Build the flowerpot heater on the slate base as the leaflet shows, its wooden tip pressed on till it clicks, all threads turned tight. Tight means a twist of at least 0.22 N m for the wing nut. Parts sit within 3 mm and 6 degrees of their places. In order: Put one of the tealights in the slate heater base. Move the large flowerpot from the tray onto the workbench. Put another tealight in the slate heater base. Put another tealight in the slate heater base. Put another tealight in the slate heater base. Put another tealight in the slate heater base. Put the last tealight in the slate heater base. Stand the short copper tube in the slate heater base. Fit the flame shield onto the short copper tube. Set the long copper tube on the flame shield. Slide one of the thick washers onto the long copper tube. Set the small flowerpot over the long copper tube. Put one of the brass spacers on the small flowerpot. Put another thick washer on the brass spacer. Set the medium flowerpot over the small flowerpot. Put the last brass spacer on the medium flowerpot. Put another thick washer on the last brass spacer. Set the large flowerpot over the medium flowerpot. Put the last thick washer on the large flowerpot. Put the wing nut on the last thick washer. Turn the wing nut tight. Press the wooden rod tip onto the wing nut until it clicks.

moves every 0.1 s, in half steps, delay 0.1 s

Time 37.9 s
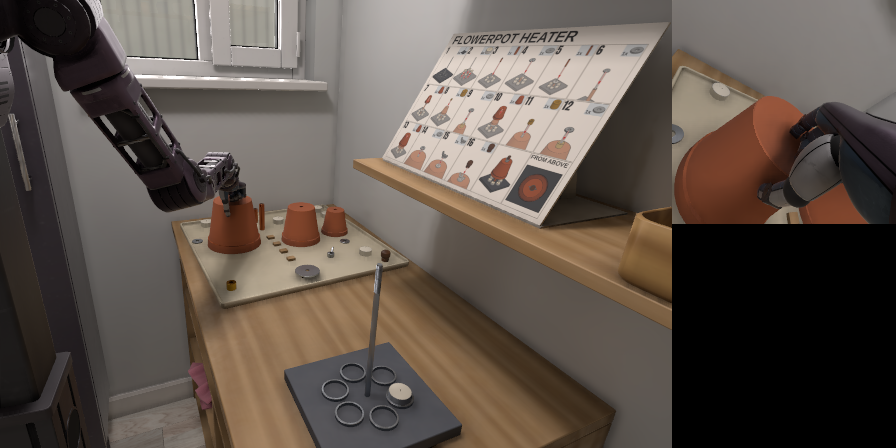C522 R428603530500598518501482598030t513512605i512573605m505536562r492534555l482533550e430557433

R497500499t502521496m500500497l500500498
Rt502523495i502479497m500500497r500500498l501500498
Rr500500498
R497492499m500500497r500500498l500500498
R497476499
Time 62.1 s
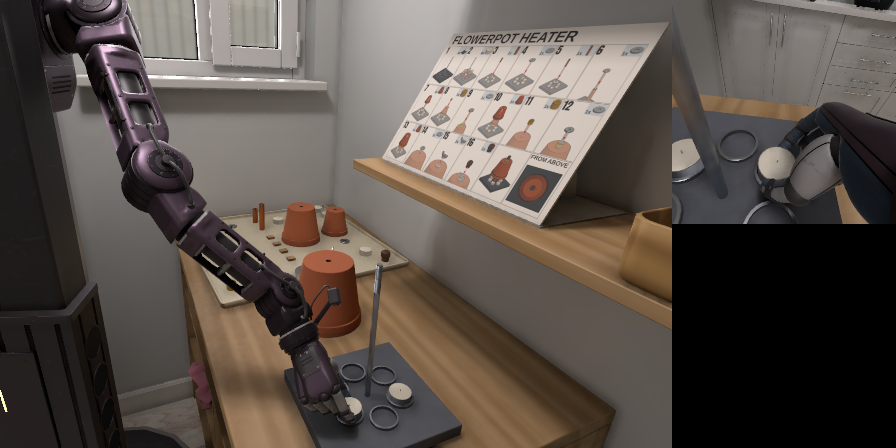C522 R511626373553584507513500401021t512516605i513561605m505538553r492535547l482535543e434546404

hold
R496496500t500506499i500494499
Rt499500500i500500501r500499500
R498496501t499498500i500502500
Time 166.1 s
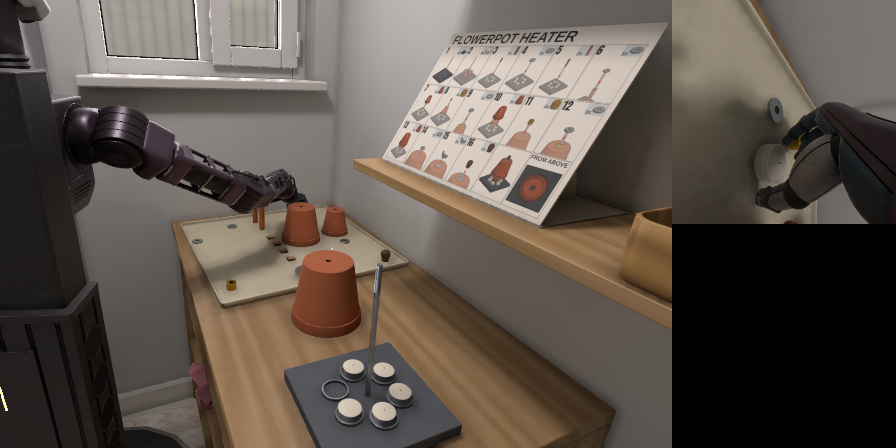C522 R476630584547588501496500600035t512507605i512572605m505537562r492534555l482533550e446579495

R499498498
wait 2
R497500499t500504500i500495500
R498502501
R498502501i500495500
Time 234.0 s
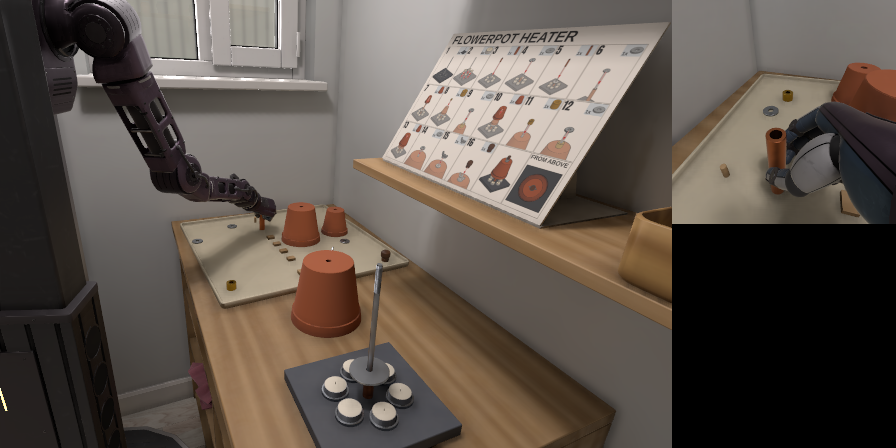C522 R445621568475577559592500539011t512528604i520551605m505551605r492534553l482533548e414563473

Rr500500498
Rr500500498l500500498
R499490498
R499476498t502517494r500500498l500500498
R499462498e512504481
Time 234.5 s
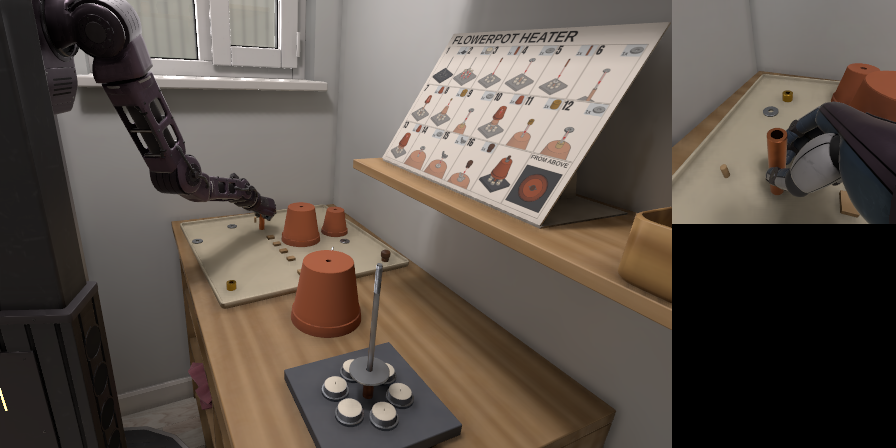C522 R445620568475577559592500539011t512527604i519551605m505551605r492534551l482533546e414563473

R500458496
R506458483500504500500i499490496r500501498l500501499
R518458462500510500500
R528456440500516500500e513512438
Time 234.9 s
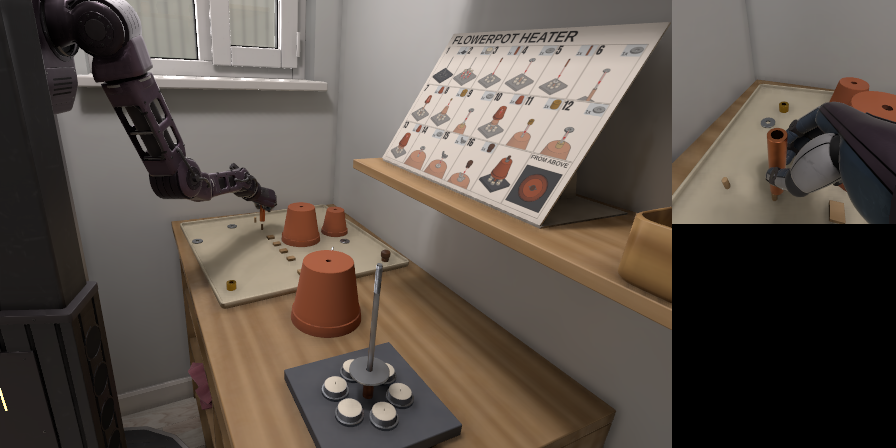C522 R446612565476577559593500537011t512527604i520551605m505551605r492534548l482534544e416564468

R536454422500522500500e525510422
R542452412502524499500e525506419
R544452411503526501500t502517494i498491497r500501499l500501499e512502424
R545450410500526500500e505500428
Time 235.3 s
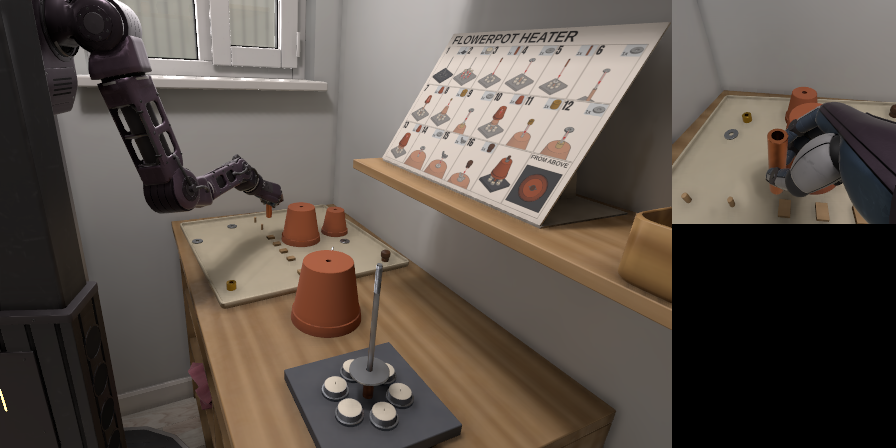C522 R455603549486577563597500522011t512527604i520550605m505551605r492534548l482535544e419567453

R544452411500526500500e518494430
R543454409500526500500e519490432
R545454410500526500500e507490436
R544456408500524500500e500488440
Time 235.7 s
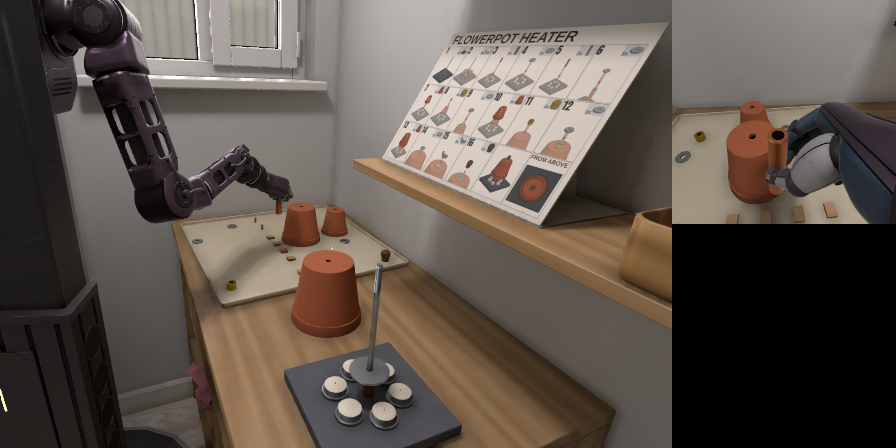C522 R465592530498577564600500503011t512527604i519551605m505551605r492535547l482535543e422566438

R543456409500522500500e512482436
R543458409500520500500e527472430
R544458408500520500500e527468430
R543458406500520500500e514468435
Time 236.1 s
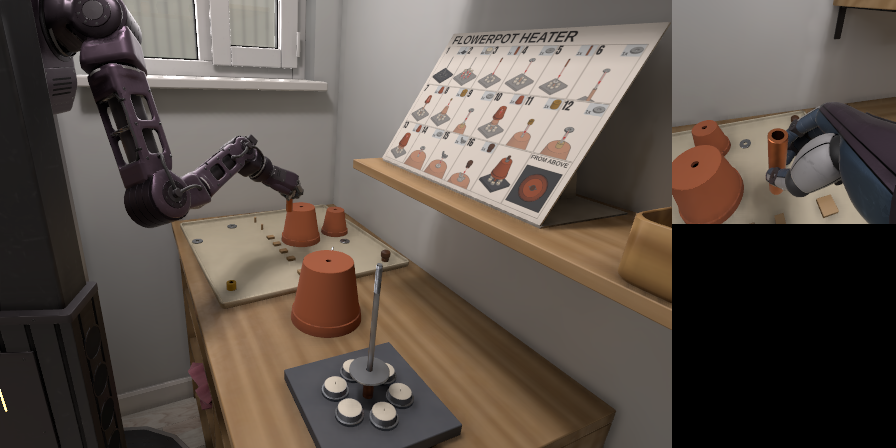C522 R474583511507576564599501488011t512527604i519551605m505551605r492535547l482535543e424562424

R543458406499518498500e506468437
R542460407499518498500e500468440
R542460407500518500500e500466443
R542460407500518500500e498464444
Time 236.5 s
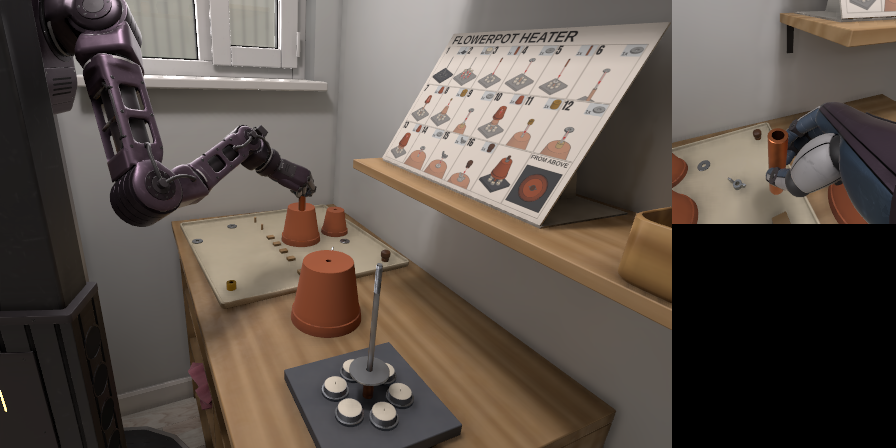C522 R484575491516576562597500475011t512527604i519551605m505551605r492535547l482535543e426555410

R543458406499518498500e499462445
R542458407499518498500e496460449
R542458407500518500500
R543460409500518500500e490468462
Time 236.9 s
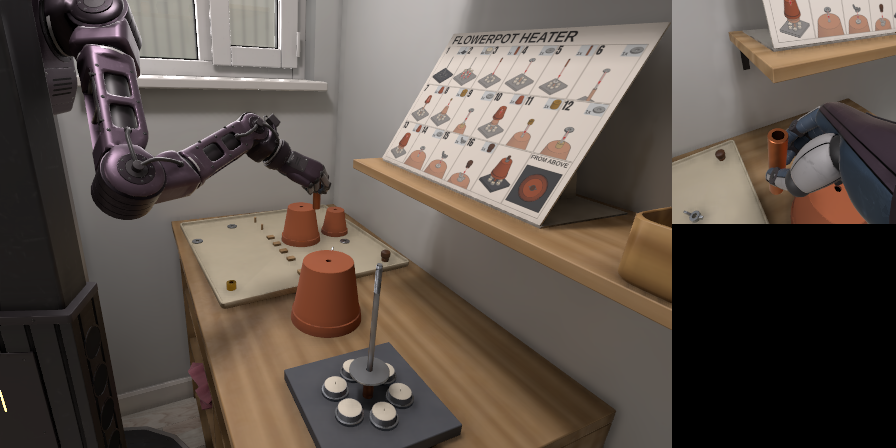C522 R494566471524576560593500463011t512527604i519551605m505551605r492535547l482535543e425547398

R542460407499518498500e489468465
R543458409499518498500e494462465
R543458409499520498500e494470473
R542458407500520500500e492486486
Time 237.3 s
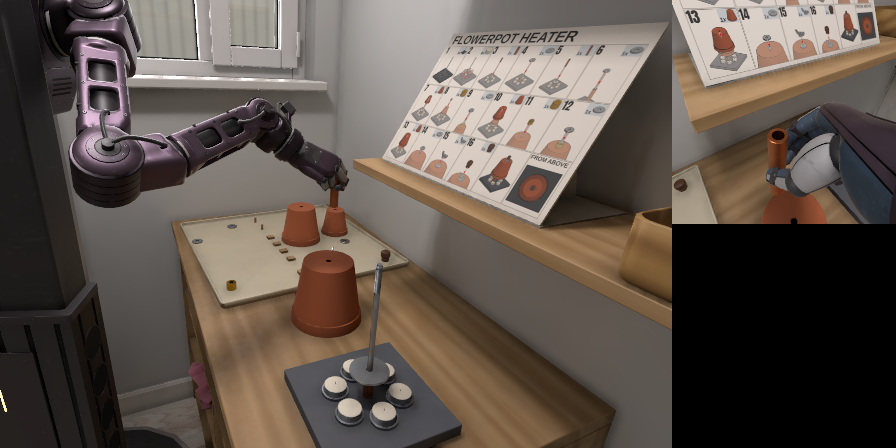C522 R504558451532576556587500451011t512527604i519551605m505551605r492535547l482535543e423539390

R540458408500518500500e494500497
R541458410499518498500t501517494r499501500e499504503
R543460409499518498500e505498502
R538464405499518498500e507488496
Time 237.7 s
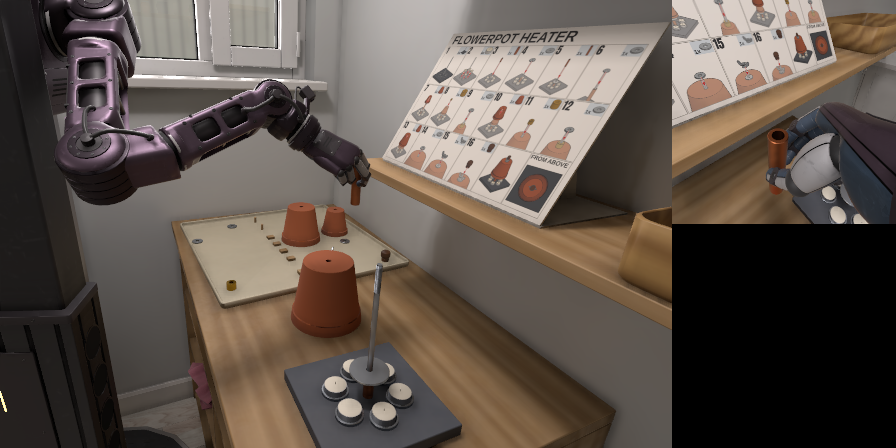C522 R513549431539576552580500440011t512527604i519551605m505551605r492536547l482535543e422537388

R533470401499520498500e504490495
R524480397499520498500e500506504
R513494394500520500500e494510506
R503508392498520501500e490518510
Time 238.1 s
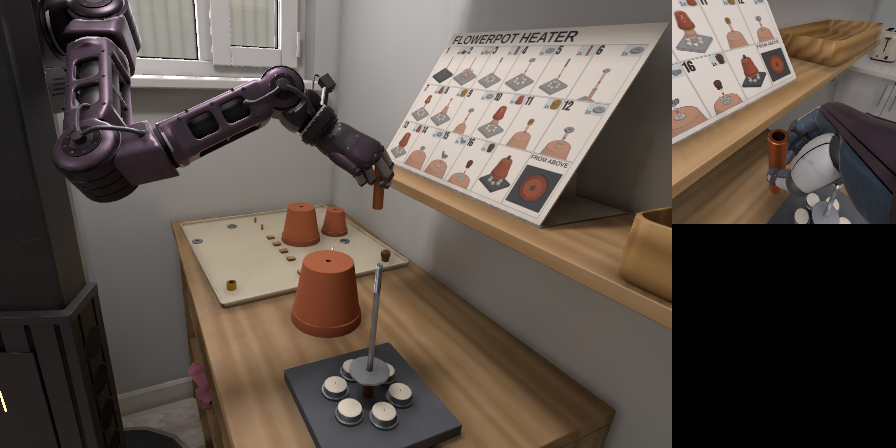C522 R520544409545576546571500430011t511527604i519551605m505551605r491536547l482535543e422536387

R495516395497520499500e488526516
R489524396499520498500e486526515
R487526399499518498500e488514507
R488522415500516500500e496512509
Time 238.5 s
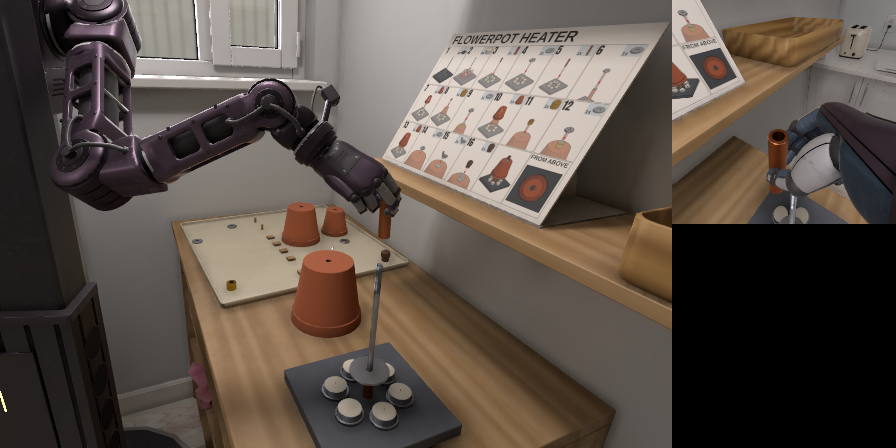C522 R520548386551576540561500421011t511527604i519551605m505551605r491536547l482535543e419540389

R490516437498512501500e501510511
R493510463497508499500
R497504486
hold
